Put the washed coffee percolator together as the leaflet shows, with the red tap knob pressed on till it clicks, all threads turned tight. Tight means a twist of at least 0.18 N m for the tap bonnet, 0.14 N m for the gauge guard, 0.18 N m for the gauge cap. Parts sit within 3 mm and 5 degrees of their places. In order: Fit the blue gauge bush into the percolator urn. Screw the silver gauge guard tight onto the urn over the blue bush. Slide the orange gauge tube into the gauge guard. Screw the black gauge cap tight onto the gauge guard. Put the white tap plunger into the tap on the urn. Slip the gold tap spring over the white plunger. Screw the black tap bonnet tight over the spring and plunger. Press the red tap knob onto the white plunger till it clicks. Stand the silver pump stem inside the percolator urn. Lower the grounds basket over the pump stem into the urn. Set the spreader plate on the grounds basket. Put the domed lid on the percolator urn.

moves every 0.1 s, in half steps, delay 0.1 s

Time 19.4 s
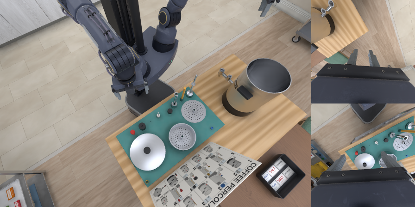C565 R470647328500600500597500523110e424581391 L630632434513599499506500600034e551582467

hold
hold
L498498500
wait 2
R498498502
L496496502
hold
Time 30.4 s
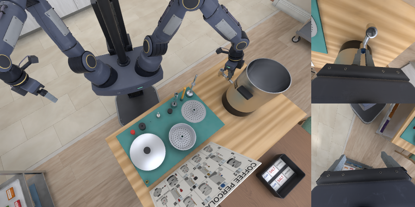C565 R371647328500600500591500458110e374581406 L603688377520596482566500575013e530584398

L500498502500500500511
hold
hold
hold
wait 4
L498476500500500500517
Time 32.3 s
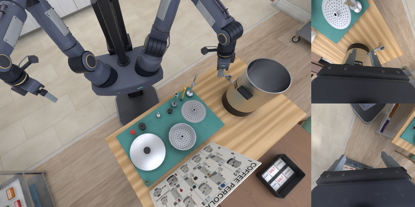C565 R371647328500600500591500458110e374581406 L573661365517598496515501599041e523582431

L369478450499430512500
L367494446497430514500
L369508446497430514500
L373518449495432512500
L391538456495444510500
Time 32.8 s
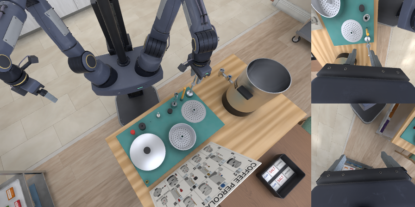C565 R371647328500600500591500458110e374581406 L539656351507600502453502588041e523581426

L416556469497458510500
L451558483498474506500
L478550493498488504500
L492532498
hold
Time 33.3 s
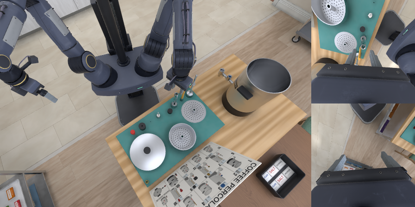C565 R371647328500600500591500458110e374581406 L521667344501600501426500568041e522579416

hold
L500516502
L500534500
L500538500
L500536502
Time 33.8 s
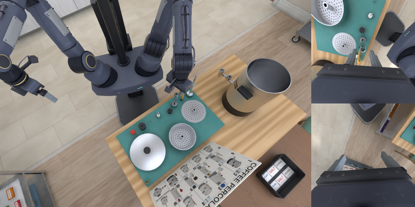C565 R371647328500600500591500458110e374581406 L521674344500600500426500567041e521579413

L500532502
L500528502
L500516502
hold
hold
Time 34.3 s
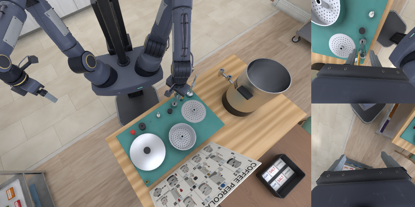C565 R371647328500600500591500458110e374581406 L521682344500600500426500567041e521579408

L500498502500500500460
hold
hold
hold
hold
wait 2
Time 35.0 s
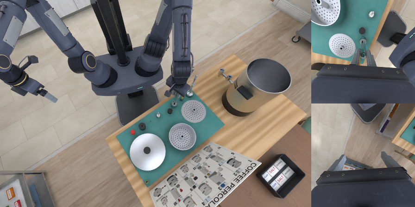C565 R371647328500600500591500458110e374581406 L521682344500600500426500567020e521579408

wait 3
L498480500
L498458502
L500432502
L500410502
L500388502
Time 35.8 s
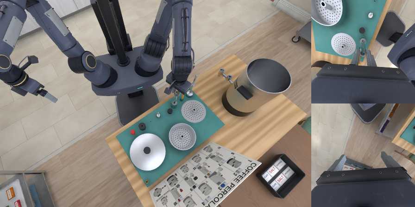C565 R371647328500600500591500458110e374581406 L521673344500600500426500567021e521579414

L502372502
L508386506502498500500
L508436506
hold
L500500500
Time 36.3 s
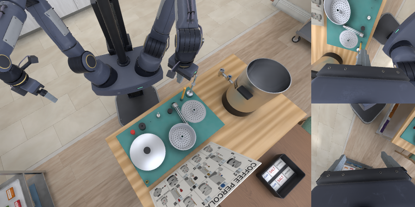C565 R371647328500600500591500458110e374581406 L522646344500600500425500566000e523580422

hold
hold
L502510496500516504540
L503522490501534510500
L505536484501552516500
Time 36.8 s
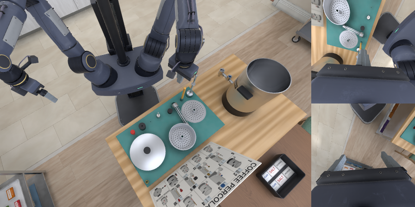C565 R371647328500600500591500458110e374581406 L522647344499600501428499570000e522580421

L507546478501568520500
L509550475501574522500
L509550475501576522500
L509550477501578522500
L509550477501576522500
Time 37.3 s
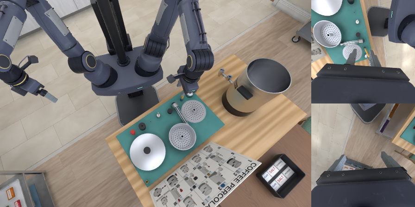C565 R371647328500600500591500458110e374581406 L524659338483598508482489598040e521579407

L509552479501576522500
L511556479503578524500
L511562479503576524500
L513572479501574522500
L511578483499566518500
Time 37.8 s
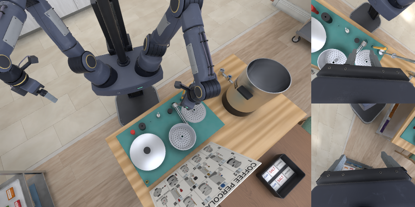C565 R371647328500600500591500458110e374581406 L527675331474593527554490584040e524585383

L509580487499554516500
L508580492501540512500
L506580494500528508500
L502566498498516504500
L500550500
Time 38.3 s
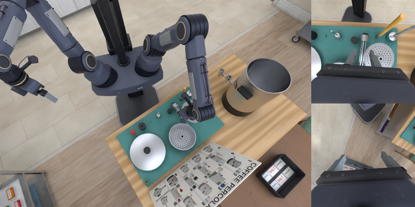C565 R371647328500600500591500458110e374581406 L529697327477589540586499551040e529597365

L500526502
hold
L500498502
hold
L500502502
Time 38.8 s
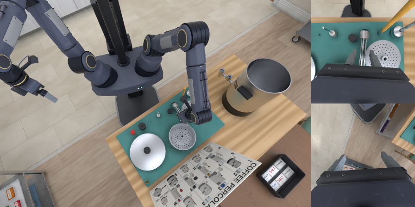C565 R371647328500600500591500458110e374581406 L529704327477589539587500549040e530600362

L500512502
L500524502
L500528502
L500526502
L500522502
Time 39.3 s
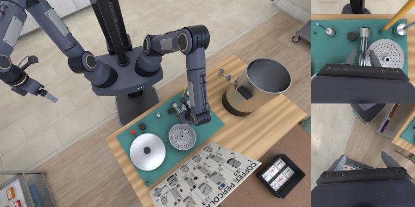C565 R371647328500600500591500458110e374581406 L529709327477589540587500549040e530602360

L500520502
L500512502
hold
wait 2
L500498502500500500460
hold
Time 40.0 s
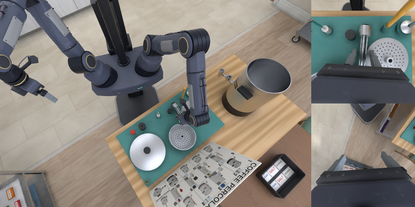C565 R371647328500600500591500458110e374581406 L530712327477589539587500549040e531604358

hold
hold
hold
hold
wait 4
L498478504
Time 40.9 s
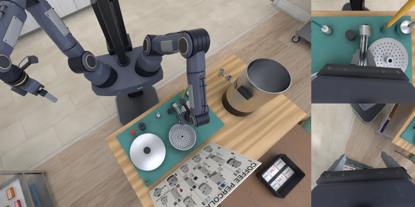C565 R371647328500600500591500458110e374581406 L530712327477589540587500549019e531604358

L496456506500500498500
L494442508
L492438506498498494500
L488440497489492483500
L481442483478486469500
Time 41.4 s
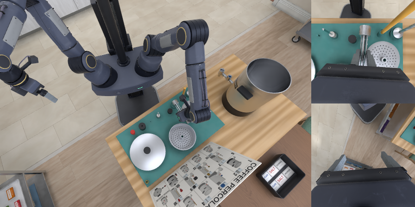C565 R371647328500600500591500458110e374581406 L529701328479590538587499550019e528598364

L477450475472482460500
L478458469467478454500
L476460465465476452500
L476462467465476452500
L474468471467476452500
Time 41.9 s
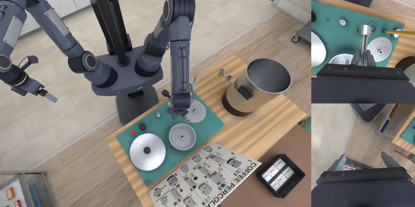C565 R371647328500600500591500458110e374581406 L523689321511599512573484567019e515584377

L470474474465476452500
L467480476465476450500
L465486480465476450500
L463492482465476450500
L461498484463476450500
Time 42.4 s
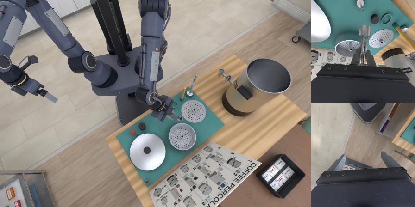C565 R371647328500600500591500458110e374581406 L515683314554583489547481586019e493581378

L457500486463476450500
L457504490465476452500
L464514494470480460500
L472524496478484469500
L484534499487490481500
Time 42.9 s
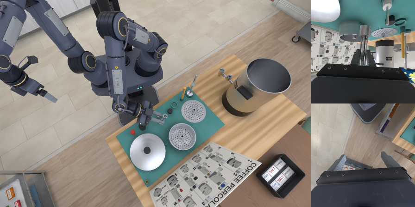C565 R371647328500600500591500458110e374581406 L503684310587547483522495597019e457596370

L494542500494496492500
L500540502
L500534502500500500500
L500520502
hold
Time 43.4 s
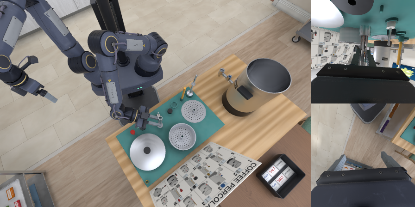C565 R371647328500600500591500458110e374581406 L501694309591537485517500599019e446608364

hold
hold
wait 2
L504498504
hold
hold
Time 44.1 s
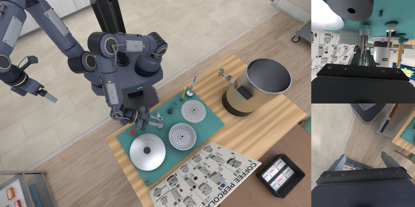C565 R371647328500600500591500458110e374581406 L501695309591538485517500599019e446608363

hold
L500500502
L500504502
L502508502
L502508502
L502506502
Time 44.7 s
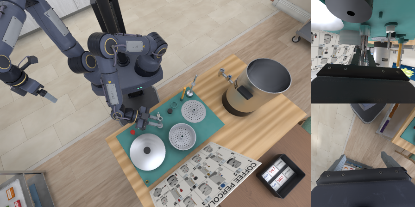C565 R371647328500600500591500458110e374581406 L501696309591538485517500599019e446609363

L500504502
L500502504
L502498502
L502498502
hold
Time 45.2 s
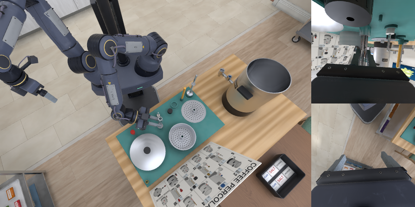C565 R371647328500600500591500458110e374581406 L501697309592537484517500599019e445610363

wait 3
L502498502500500500521
hold
hold
L500500504
hold
hold
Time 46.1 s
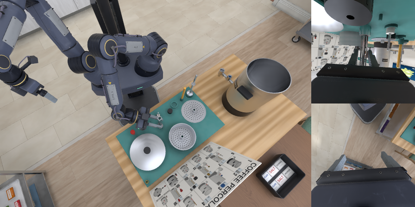C565 R371647328500600500591500458110e374581406 L501697309591538485517499599036e446610363

hold
hold
L502476502
L502450502
L502432502
